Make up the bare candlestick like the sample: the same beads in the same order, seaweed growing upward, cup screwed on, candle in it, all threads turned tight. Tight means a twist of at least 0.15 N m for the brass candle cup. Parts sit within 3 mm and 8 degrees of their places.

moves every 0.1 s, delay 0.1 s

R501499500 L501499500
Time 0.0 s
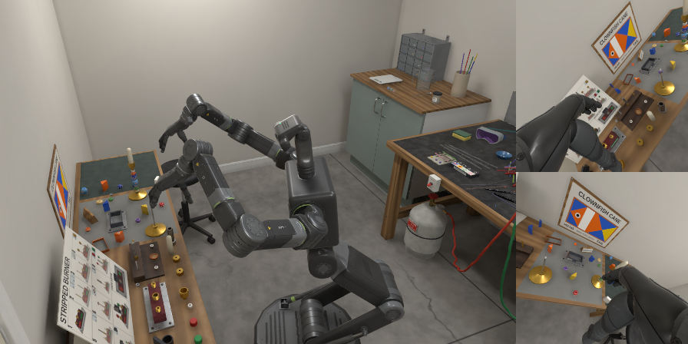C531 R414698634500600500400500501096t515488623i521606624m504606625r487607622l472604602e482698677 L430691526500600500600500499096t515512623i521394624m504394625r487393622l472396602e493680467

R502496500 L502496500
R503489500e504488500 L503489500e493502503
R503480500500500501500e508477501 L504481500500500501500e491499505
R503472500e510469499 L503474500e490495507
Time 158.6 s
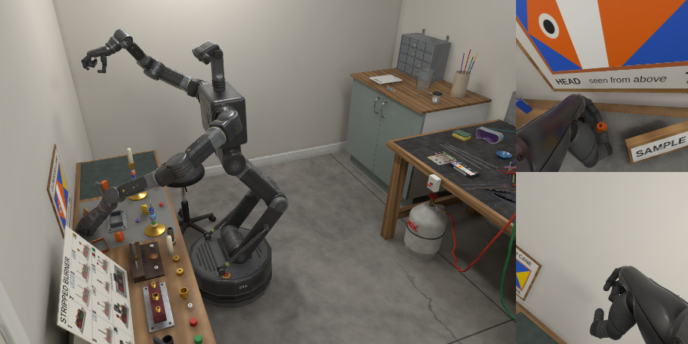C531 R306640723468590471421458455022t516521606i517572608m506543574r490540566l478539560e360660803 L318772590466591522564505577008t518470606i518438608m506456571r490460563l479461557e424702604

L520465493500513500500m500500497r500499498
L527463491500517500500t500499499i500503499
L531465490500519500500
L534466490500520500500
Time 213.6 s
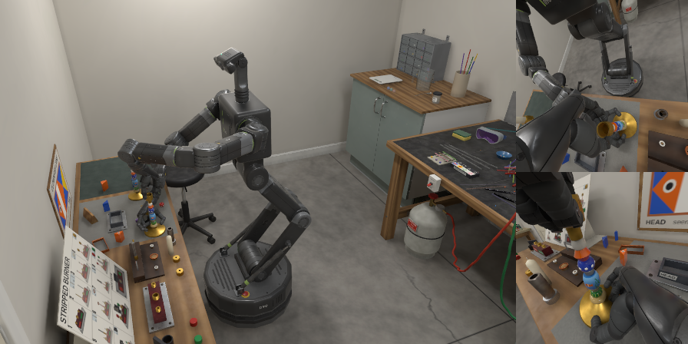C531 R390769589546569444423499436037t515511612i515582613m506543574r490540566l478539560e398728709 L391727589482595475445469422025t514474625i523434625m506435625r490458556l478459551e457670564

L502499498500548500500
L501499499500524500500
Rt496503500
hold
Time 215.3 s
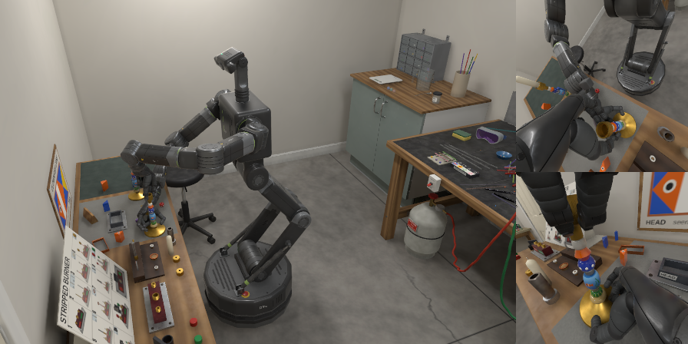C531 R390769589546569444423499436037t515511612i515582613m506543574r490540566l478539560e398728709 L391727589501595468503468405038t515480625i523428625m506427625r490460561l479461556e461670562

L497499500500435500500r500500502e520491493
L498499499500435501500r500500502l500500502
L498499498500436501500r500500502e515483498
L498499498500437501500r500500502l501500502
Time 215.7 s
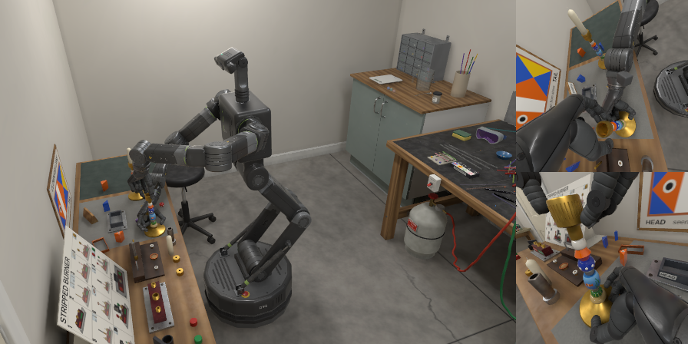C531 R390769589546569444423499436036t515511612i515582614m506543574r490540566l478539560e398728709 L390727588525595480575468442037t515479624i523428625m507427625r490460564l478461558e468666559

Ri498499501 L498499498500437500500r500500502
L500499498500438500500e500484505
L501499497500437500500
L501499497500435501500
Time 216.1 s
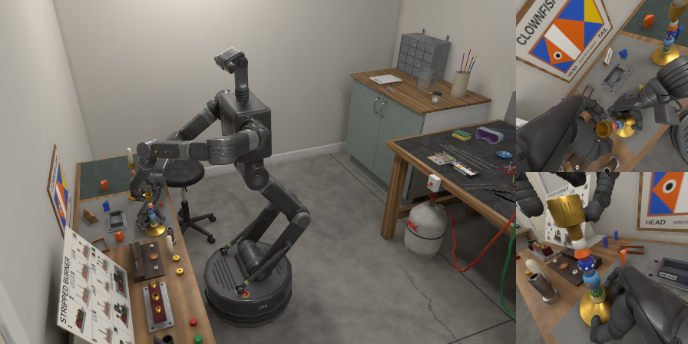C531 R390769589546569444423499436036t515511612i515582614m506543574r490540566l478539560e398728709 L390727588531595505593468517037t515479624i523428625m507427625r490460566l479461560e470660560

L501500498500434500500e485486512
L502499499500434500500
L502499500500434500500e479487516
Ri498499500 L503499500500436500500
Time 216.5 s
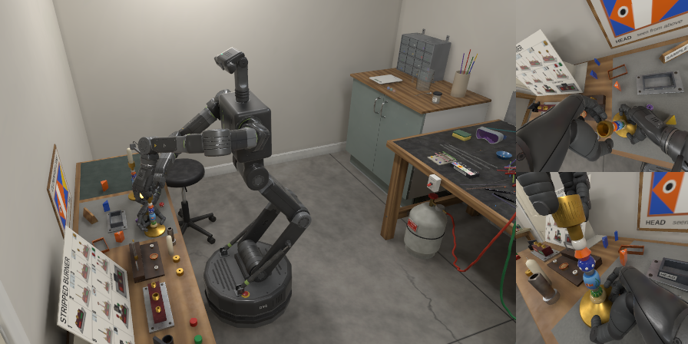C531 R390769589546569444423499436036t515511612i515582614m506543574r490540566l478539560e398728709 L391727588515595527547469582037t515479624i523428625m507427625r490460566l479461560e466654564

L502499500499455499500
L501499501500478499500
hold
hold
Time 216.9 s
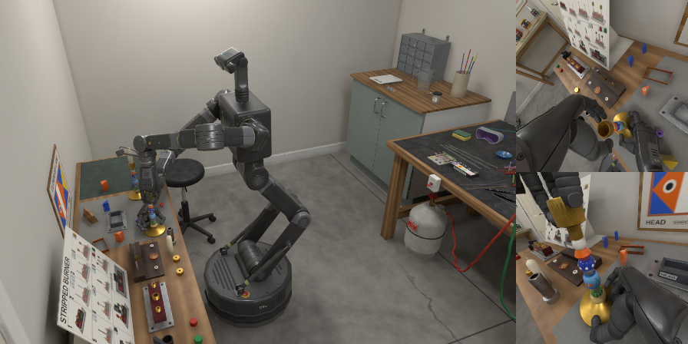C531 R390769589546569444423499436036t515512612i515582613m506543574r490540566l478539560e398728709 L391727588497595531490469595037t515479624i523428625m507427625r490460566l479461560e460652568

Li500501500m500502500
Lt500496500i500504500m500505500
Ri499499501 Li500504500
Li500504500m500505500
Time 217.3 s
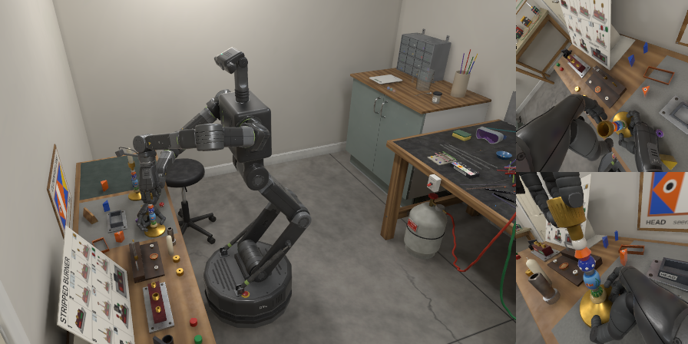C531 R390769589546569444423499436036t515512612i515583613m506543574r490540566l478539560e398728709 L391727588497595531490469594032t515477624i523430625m507430625r490460566l479461560e460652568

Lt500497500i500504500m500505500
Lt500502500i500504500m500502500
Lt500498500i500501500
Lt501493499i500502499m499503498r500500498l500500498
L500499501500501500500t501489498i499504499m499505498r500500497l500500497
L499499501500519500500r500500497l501500497
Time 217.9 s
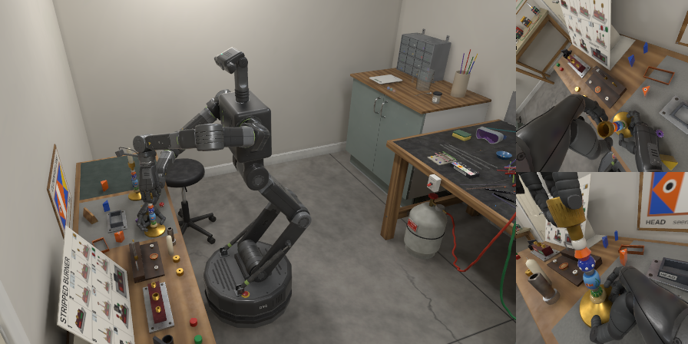C531 R390769589546569444423499436036t515512612i515582613m506543574r490540566l478539560e398728709 L391727588497595531490469594028t515476624i524433625m506433625r490460566l479461559e460652568

L497499501500543500500t501490498i499506499m500506499r500500497l501499497e514502491
L496499501500560500500r500500497
L496499502500565500500t500490498i500507498r500500497l500500498
L497500504500565500500m500505498r500500497l500500498e518512487
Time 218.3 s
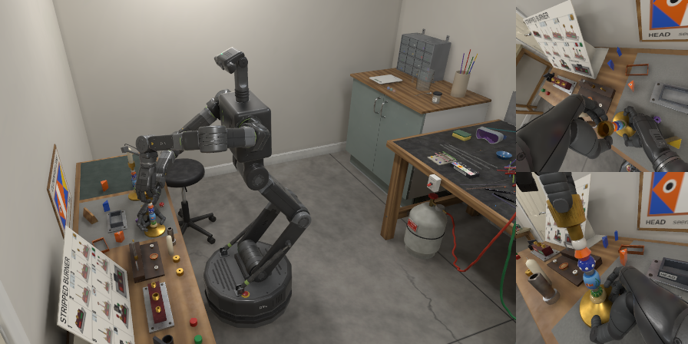C531 R390769589546569444423499436036t515512612i515582613m506543574r490540566l478539560e398728709 L391726588512595529533469589026t515474624i523433625m506434625r490460562l479460555e464653565

L497500505500566501500e515512489
Ri498499501 L498499505500565501500i499506499r500499497l500499498e513513490
L500499505501563500500e508514492
L500499505500562500500e502520493
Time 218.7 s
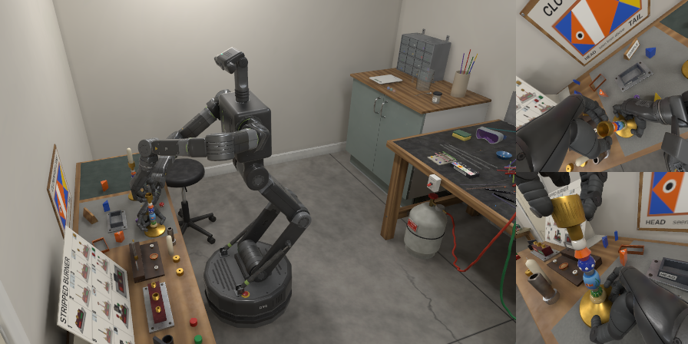C531 R390769589546569444423499436037t515511612i515582613m506543574r490540566l478539560e398728709 L390727588529595509590469531025t514474624i524434625m506434625r490460558l479460553e470658560

L501500505500562500500r500499499l500499499e498524494
L502500505500563500500
L503500504500564499500
L504500504500566499500r499499499l500499499
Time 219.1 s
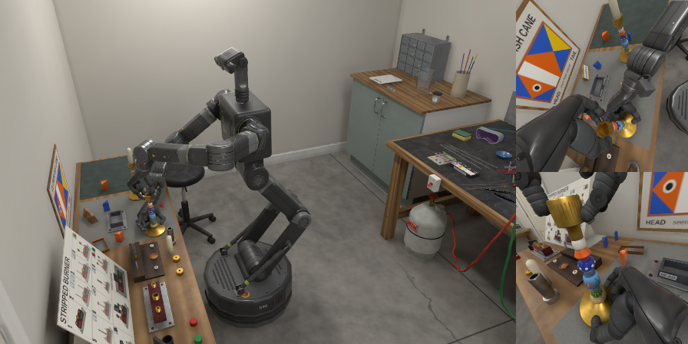C531 R390769589546569444423499436037t515511612i515582614m506543574r490540566l478539560e398728709 L390727588525595482578469445026t514474624i524434625m506434625r490458557l478459552e468668559

L504500503500565500500e482510506
L505500502500566500500e481506508
Ri498500500 L505499501500566500500e478504510
L505500500500565499500e480505510
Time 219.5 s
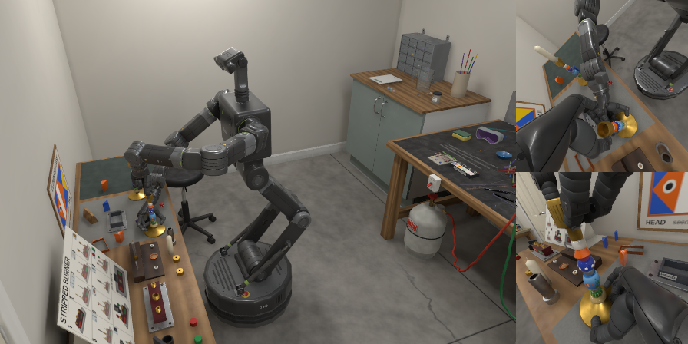C531 R390769589546569444423499436037t515511612i515582614m506543574r490540566l478539560e398728709 L390727589505595469518469407025t514474624i524434625m506434625r490458556l478458551e462671560

L504500499500566499500e482500511
L504500498499566500500e482496511
L503499498499565500500e488495509
L502499498499549500500
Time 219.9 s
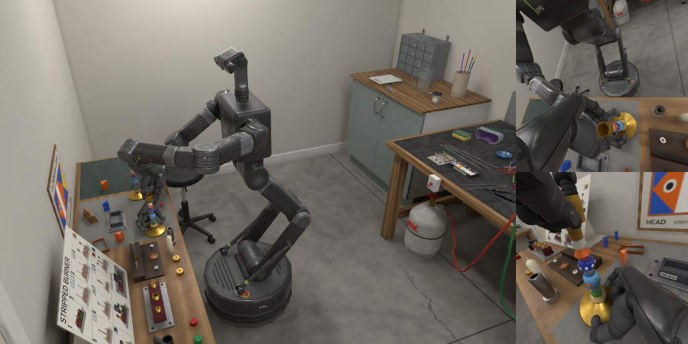C531 R390769589546569444423499436036t515512612i515583613m506543574r490540566l478539560e398728709 L391727589480595477439469427025t514475624i524434625m506435625r490458556l478458551e455671565

L501499499500526499500
Ri498499501
L500499500500501500500
hold
